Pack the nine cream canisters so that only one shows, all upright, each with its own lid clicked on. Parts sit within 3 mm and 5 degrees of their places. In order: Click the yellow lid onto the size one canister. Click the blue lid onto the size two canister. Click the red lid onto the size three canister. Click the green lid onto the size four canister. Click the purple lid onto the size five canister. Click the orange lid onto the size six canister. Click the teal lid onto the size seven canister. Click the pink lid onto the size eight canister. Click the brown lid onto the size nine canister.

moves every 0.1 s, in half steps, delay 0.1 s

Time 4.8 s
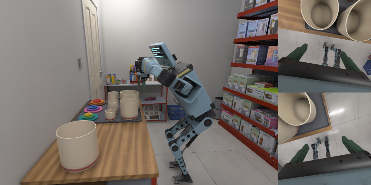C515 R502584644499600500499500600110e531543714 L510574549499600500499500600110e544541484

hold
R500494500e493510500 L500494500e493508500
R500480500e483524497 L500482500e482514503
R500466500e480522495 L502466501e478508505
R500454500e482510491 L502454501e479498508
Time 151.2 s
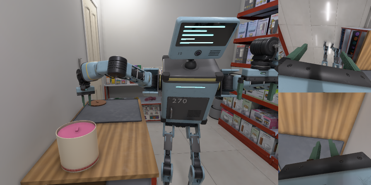C515 R412590492500600499409500458027e471521448 L625553403500600499401500513110e690534422

R481516603501492498500e438498565
R481518603501492498500
R480518605502492501500
R481516606502494501500
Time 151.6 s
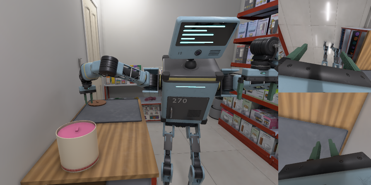C515 R408593514501600500412500453027e458521462 L625553403500600499401500513110e690533422

R482516604500494500500
R480516605500492500500
R480518605500492500500e456540579
R480516605500492500500e460550579
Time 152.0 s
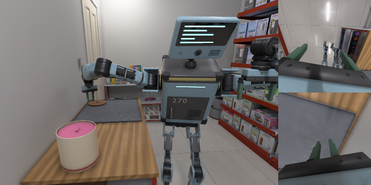C515 R404597537501600500414500449027e447525479 L625553403500600499401500513110e690533422

R480516605502494501500e464558581
R481516603501494503500e471558585
R480516605501492503500
R478518604500492500500
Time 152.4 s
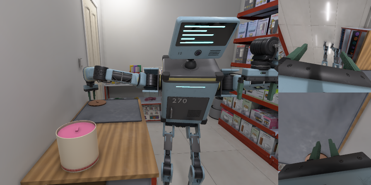C515 R400601560501600500417501444027e439537498 L625553403500600499401500513110e690533422

R478522604500492500500
R480528601499494502500
R483536584499494502500
R488542565502492501500
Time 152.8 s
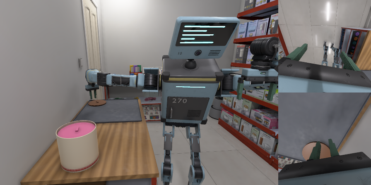C515 R395606583501600500421501439027e438550522 L625553403500600499401500513110e690534422

R492540540502494501500
R494534517501496503500
R496520502
R498506499
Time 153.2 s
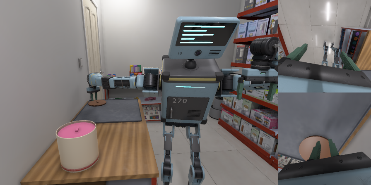C515 R393615595501600500424501435027e442558536 L625553403500600499401500513110e690534422

hold
hold
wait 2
R498500499
hold
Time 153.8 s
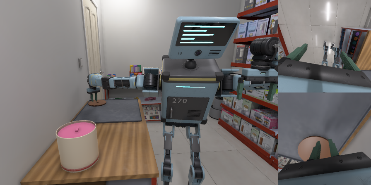C515 R393616595500600500424500435027e442558535 L625553403500600499401500513110e690533422

hold
hold
B496499500
B484498500
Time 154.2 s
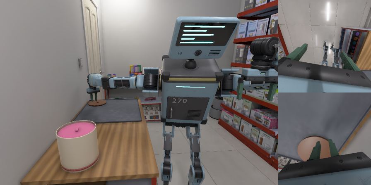C515 R393616595500600500424500435027e442558536 L625553403500600499401500513110e690533422

B468495500
B456493500
B452493500
B457494499
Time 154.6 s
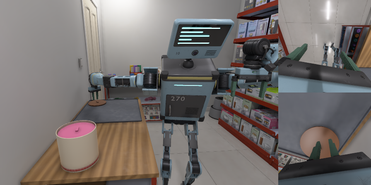C515 R393616610500600500424500435027e442558547 L625553418500600499401500513110e690534434

B470495500
B487498500
hold
hold
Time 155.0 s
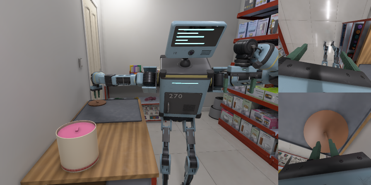C515 R393616622500600500424500435027e442558562 L625552430500600499401500514110e690533448

hold
hold
hold
hold
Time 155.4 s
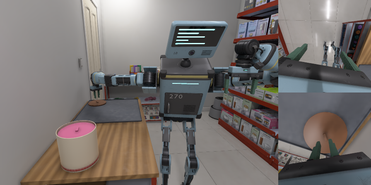C515 R393616621500600500424500435027e442558561 L625553429500600499401500514110e690534447

hold
hold
hold
R499528497497494501500
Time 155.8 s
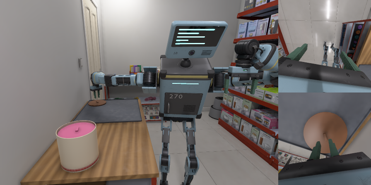C515 R393616621500600500424500435027e442558561 L625553429500600499401500514110e690533447

R497552493496490500500
R498550496
R498534499
R500522500
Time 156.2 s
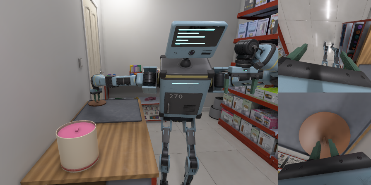C515 R392625620500600498427499432027e443561563 L625553429500600499401500514110e690534447

R502514501
R499508502
hold
hold
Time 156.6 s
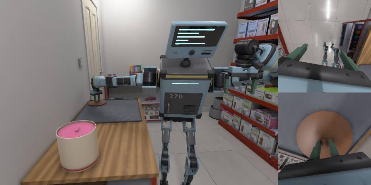C515 R392627620500600498427499432027e443562564 L625553429500600499401500514110e690533447

hold
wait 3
R500500500500498500473
hold
hold
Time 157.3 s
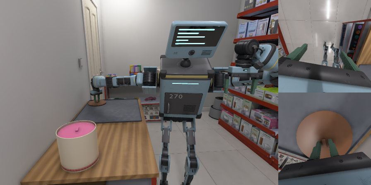C515 R392627620500600498427499431026e443562564 L625553429500600499401500514110e690533447

hold
hold
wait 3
R502478497
R502454489
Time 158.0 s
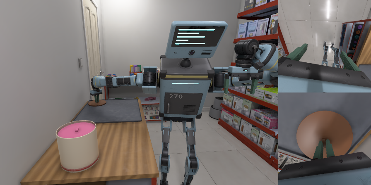C515 R392627620500600498428499431011e443562564 L625553429500600499401500514110e690533447

R505438465
R513436437
R519446413500500500500e476428384
R523460402e487436384
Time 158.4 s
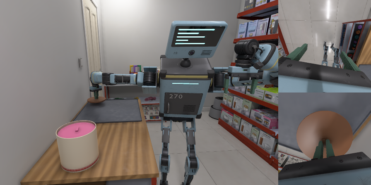C515 R394614611499600498428498431011e439553551 L625553429500600499401500514110e690533447

R525474395
R523478394
R523478394
R523478394
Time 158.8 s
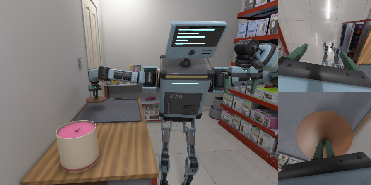C515 R399608588499600498428498431011e438540527 L625553429500600499401500514110e690533447

R523478394
R523478394
R522478396
R522478396
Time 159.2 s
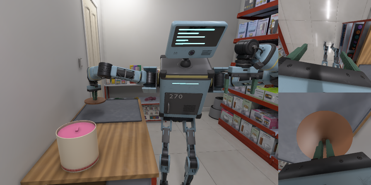C515 R403604568499600498428498431011e444531506 L625553429500600499401500514110e690533447

R521480393
R520480395
R522478396
R522478396500500500500
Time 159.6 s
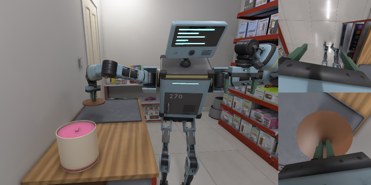C515 R408598543500600499428499431011e455527488 L625553429500600499401500514110e690533447

R522478396
R522478396
R522478396
R521478398
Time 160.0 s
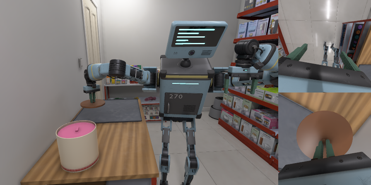C515 R413593520500600499428499431011e469525473 L625553429500600499401500514110e690533447

R521478398e565496460
R522478396e568498462
R520478395500500500500e565500467
R520478395e559502473
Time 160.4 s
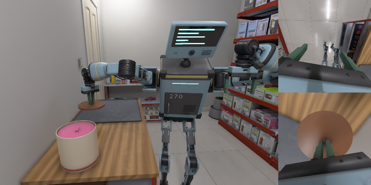C515 R417589500500600499427499431011e484525463 L625553429500600499401500514110e690533447

R521478398e554504477
R521478398e549504481
R522478396e544504485
R522480396e538504488
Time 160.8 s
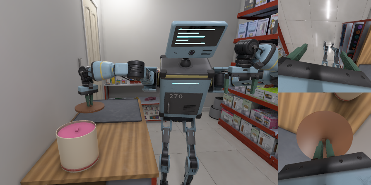C515 R422583475500600500427500431011e496526457 L625553429500600499401500514110e690533447

R522480396e534504491
R522478396e524494496
R522480396e520494498
R519476397e508500498
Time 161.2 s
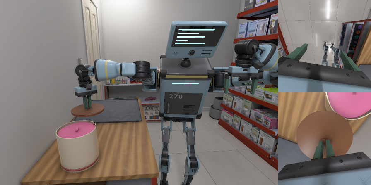C515 R427579452500600500427500431011e504526455 L625553429500600499401500514110e690533447

R522478396e504504498
R522480396e494504499
R522486396500500500500e486506500
R520494399
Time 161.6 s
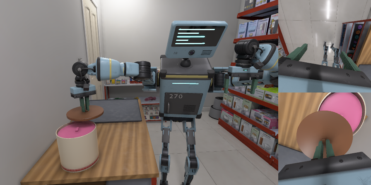C515 R432574429500600500427500431011e505527455 L625553429500600499401500514110e690533447

R517510412
R514526429
R507534458
R501534484
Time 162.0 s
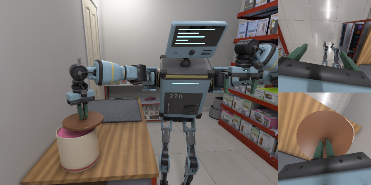C515 R436577412500600501428501431011e499531455 L625553429500600499401500514110e690533447

R499520497
R500508500
R500500500
hold
hold
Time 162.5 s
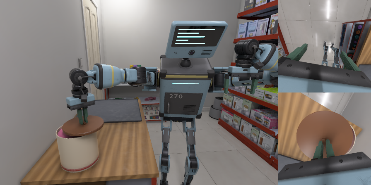C515 R436581411500600500427500431011e499534454 L625553429500600499401500514110e690533447

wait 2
R478502498
R457506497
R456508499
R471508498
